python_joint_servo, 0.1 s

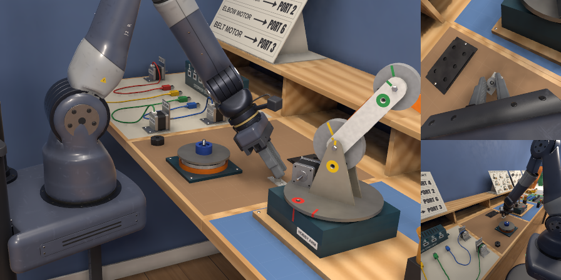R joints 18 30 118 -86 21 -64, 429 -204 30, 34 -48 -81, -81 -59 1, 20. Torso joints 425. Camera -447 -1011 573, 60 71 -38, 77 -63 3
arm.servo_j([0.319, 0.519, 2.063, -1.504, 0.358, -1.119])
arm.gripper.move(0.020)
torso.move(0.425)

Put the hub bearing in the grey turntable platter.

arm.servo_j([0.318, 0.495, 2.059, -1.432, 0.362, -1.196])
arm.gripper.move(0.010)
